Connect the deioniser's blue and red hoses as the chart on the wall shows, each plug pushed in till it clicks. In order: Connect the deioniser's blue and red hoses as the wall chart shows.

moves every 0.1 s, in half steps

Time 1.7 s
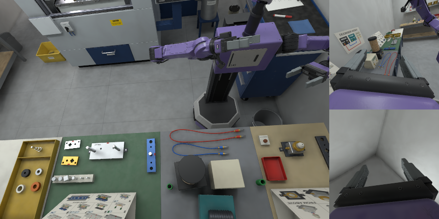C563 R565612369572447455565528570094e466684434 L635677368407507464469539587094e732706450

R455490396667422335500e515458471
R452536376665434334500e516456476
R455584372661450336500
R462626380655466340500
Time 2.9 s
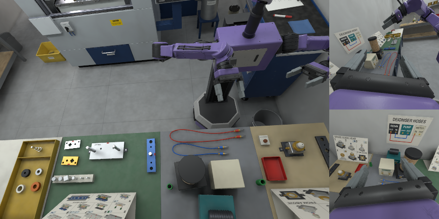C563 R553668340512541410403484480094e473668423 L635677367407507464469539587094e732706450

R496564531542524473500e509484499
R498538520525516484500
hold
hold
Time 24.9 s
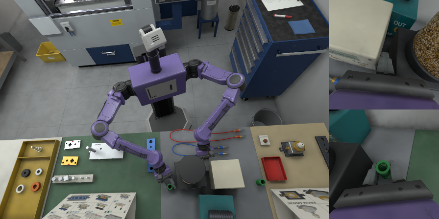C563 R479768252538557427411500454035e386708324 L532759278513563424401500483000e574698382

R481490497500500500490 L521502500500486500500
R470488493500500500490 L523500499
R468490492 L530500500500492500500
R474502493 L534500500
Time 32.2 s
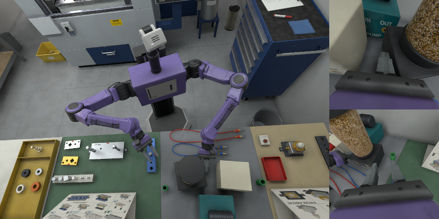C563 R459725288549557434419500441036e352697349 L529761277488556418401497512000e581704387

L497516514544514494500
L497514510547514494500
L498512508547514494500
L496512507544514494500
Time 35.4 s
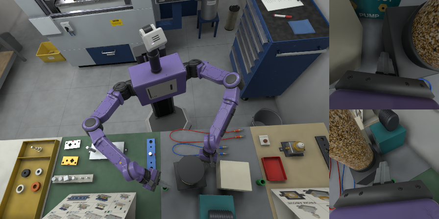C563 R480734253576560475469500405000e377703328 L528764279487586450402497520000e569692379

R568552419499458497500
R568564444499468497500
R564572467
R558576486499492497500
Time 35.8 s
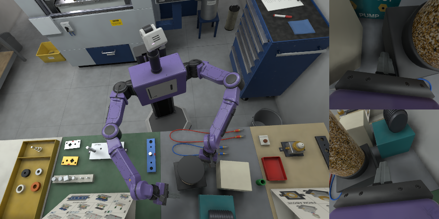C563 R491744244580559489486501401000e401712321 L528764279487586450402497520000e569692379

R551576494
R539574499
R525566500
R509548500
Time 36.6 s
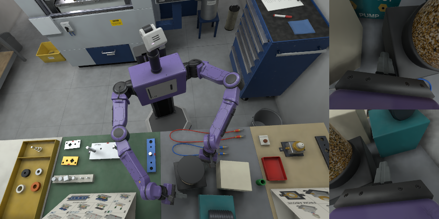C563 R498758244580559490487500401000e410721321 L528764279487586450402497520000e569692379

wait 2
R496500498
R494500499
R491500500
R488500500
hold
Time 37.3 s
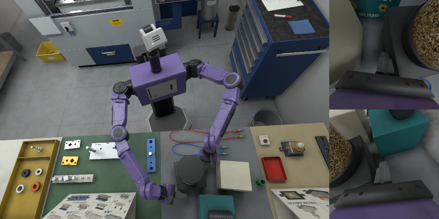C563 R498758244580559489487500401000e409720321 L528764279487586450402497520000e569692379

hold
hold
R497500501
R497502505
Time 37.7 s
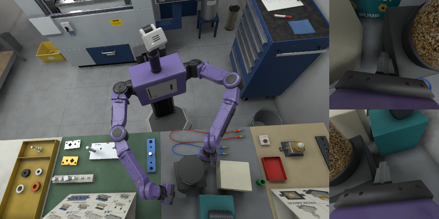C563 R497758244580559490487500401000e409720321 L528764279487586450402497520000e569692379

R498504512
R496506516 L489500496499502502500
R495504518 L484500496498502504500
R490502515 L480500496497504505500
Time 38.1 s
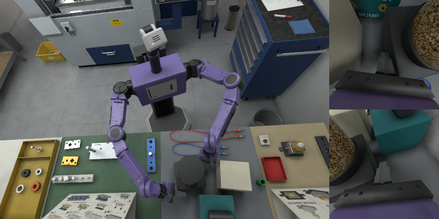C563 R497759245580559489486500401000e405720321 L528764279486586450402496520000e569692379

R488502518 L473500494497506505500
R483502523 L470500497
R478502524 L464498499496508503500
R475502525 L461498501497508501500
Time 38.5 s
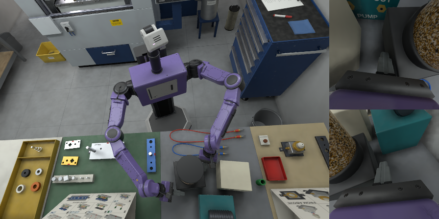C563 R495759247580559489487500401000e401720321 L527764278484585450403495522000e569693379

R478502524 L458496506497510501500
R477500526 L454496509499510502500
R475500525 L453496511498512504500
R474500527 L450496511498512504500
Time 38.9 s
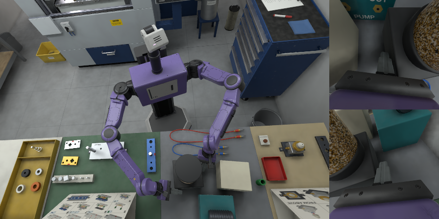C563 R492759248580559489487500401000e396719321 L525764278484585450403496524000e568693379

R474500527 L449496513498514504500
R471500527 L448496512
R471500527 L447496514501514503500
R474500527 L447496514
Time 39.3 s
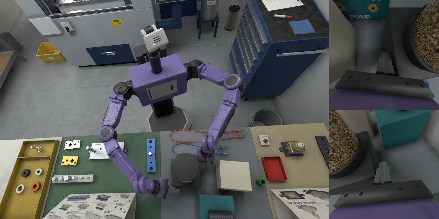C563 R488759250580559489486500401000e391719322 L523764279483585450404496526000e568693379

R492496502500500500500 L492494502500500500500
hold
hold
R501496498 L494494503
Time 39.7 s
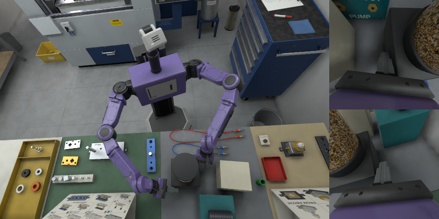C563 R487759250580559489486500401000e391719322 L523764279484585450403496526000e568693378

L494494503
R500496500 L497492505
R493486492 L509486512497498501500
R485470485 L520474522496492500507
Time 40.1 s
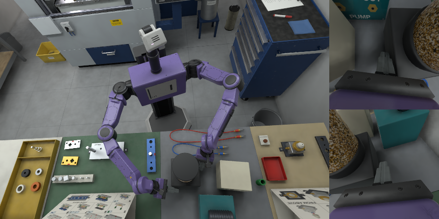C563 R487758249580559489486500401000e392719322 L523763280483585450403496526000e568693379

R472436485 L526452544491480500500
R461408492500500500510 L524434564488470498506
R453388511498504499506 L520424572488462498500
R451386535498508499500 L517426569489456496500
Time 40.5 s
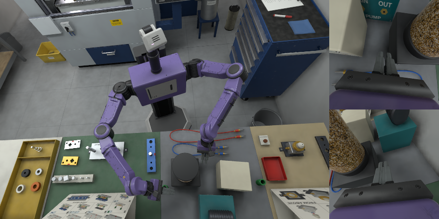C563 R481743249580559488485500401002e389714323 L527753290493581442400498509009e572684389

R457404565500516500508 L516440554492452498500
R470428593500522500514 L518454542495450497505
R479454616501528498500 L518466530496450498500
R487468627501530498507 L520470527498450499500
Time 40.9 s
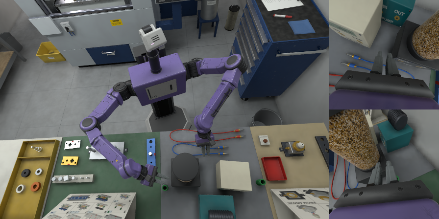C563 R476731264578558477472499404023e372706330 L530745297511579440402499481014e570675395

R489476633501530498500 L519472524498450499500
R490480634501528498508 L519474524498450499505
R493482633501528498500 L520478522498450499500
R492482630501530498505 L519480520500450500500
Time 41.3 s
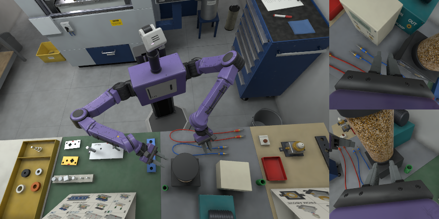C563 R474727286574557464456500410036e359700340 L533741301528579445411499454019e565670395

R493482620501528498500 L520482518501450498500
R494486602501524498500 L518482517501450498505
R496492566500516500500 L517484519501450498500
L515486518500450500500
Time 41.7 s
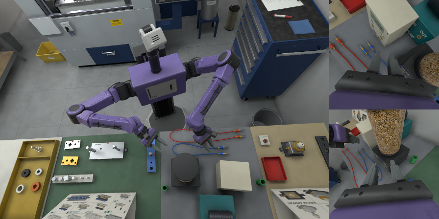C563 R473725302569557454445500417036e354698346 L536738304542579455428499431024e559666394

L518488517500450500500
L518488517500450500505e458486486
L518490517500450500500e458488486
L517490519500452500500
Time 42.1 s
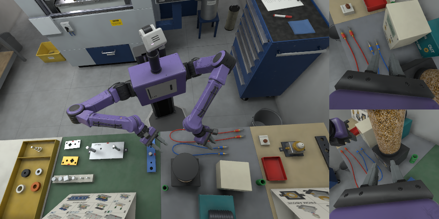C563 R473725302568557454444500417036e354698347 L539736306553579469451499413029e552664391

L514494519500452500500
L516498520502452501504
L517504519502450501500
L519514520502450501500
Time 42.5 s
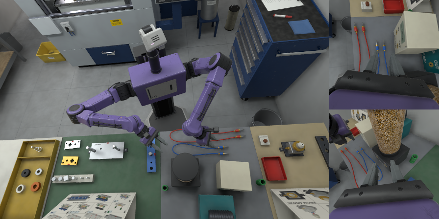C563 R473725302568557454444500417036e354698347 L542735310559579485477499403033e547664388

L522530519501452498500
L523550517501456498500
L523576513500468500500
L522594505500482500503
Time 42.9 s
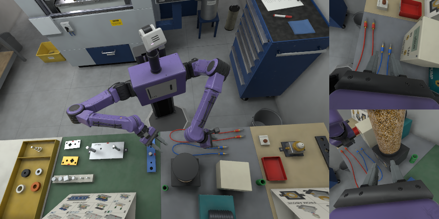C563 R473725302568557454444500417036e354698346 L546744312561579500501499400033e545667383

L520598502
L517588502
L511556501
hold
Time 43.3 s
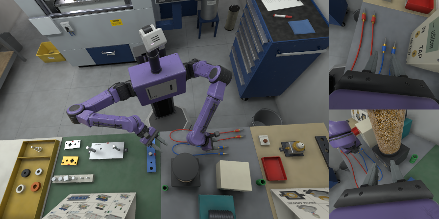C563 R473725302568557454444500417036e354698346 L548758313561579501502500400036e548674378

L500506500
hold
hold
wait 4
R504498502
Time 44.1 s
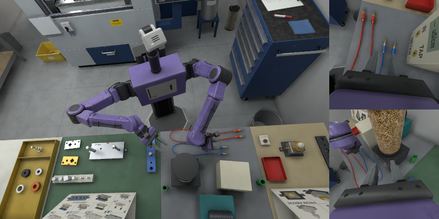C563 R473725302568557454444500417036e354698346 L548758313561579501502500400036e548674378

R505498503
hold
hold
hold
hold
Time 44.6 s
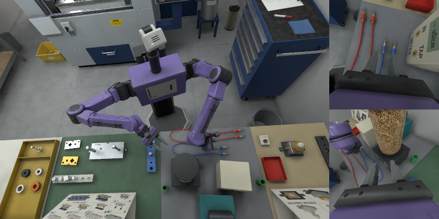C563 R473725302568557454444500417036e354697346 L548758313561579501502500400036e548674378

L516518500
L532536499500498500500
L548554499
L551558498500498500500
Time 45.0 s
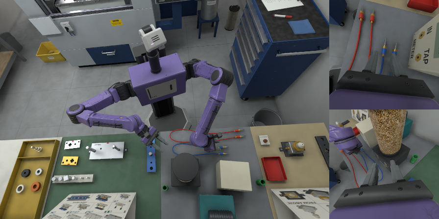C563 R473725302568557454444500417036e354697346 L553764312561579502503500400036e550677377

L547556498500498500500
L535548499
L522538501
L512528500
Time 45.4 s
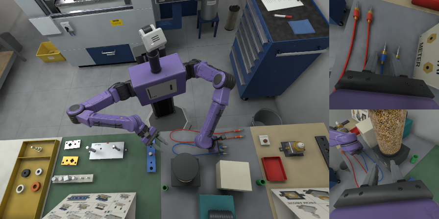C563 R473725302568557454444500417036e354697346 L559772312561579502504500400036e554681375

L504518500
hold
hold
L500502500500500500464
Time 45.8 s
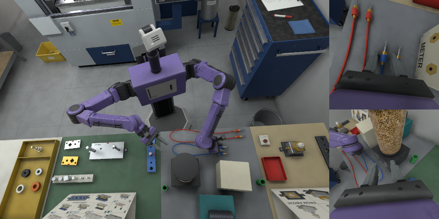C563 R473725302568557454444500417036e354697346 L560773312562579502504500400035e554683374

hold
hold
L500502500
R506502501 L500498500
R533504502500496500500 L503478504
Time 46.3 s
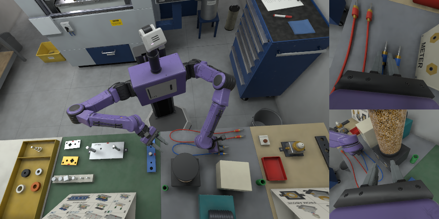C563 R474725302568557454444500417036e354697346 L559773312562579502504500400015e554683374

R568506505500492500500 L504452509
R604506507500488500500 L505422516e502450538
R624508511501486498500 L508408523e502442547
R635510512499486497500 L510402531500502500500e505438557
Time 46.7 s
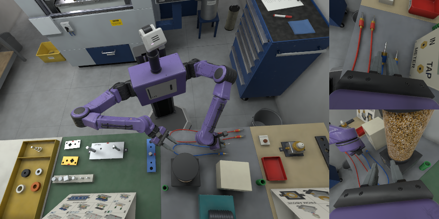C563 R490726303571557459450500413036e366692339 L560761315561579501503499400017e554676380

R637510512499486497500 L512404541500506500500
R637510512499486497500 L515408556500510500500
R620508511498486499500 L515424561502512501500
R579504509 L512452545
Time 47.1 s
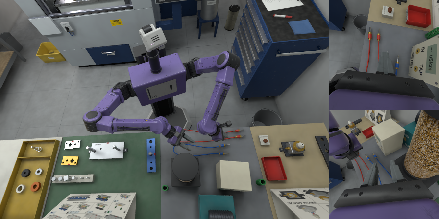C563 R512728305574557465457500410036e386688330 L563746324561579498497499400000e558666393

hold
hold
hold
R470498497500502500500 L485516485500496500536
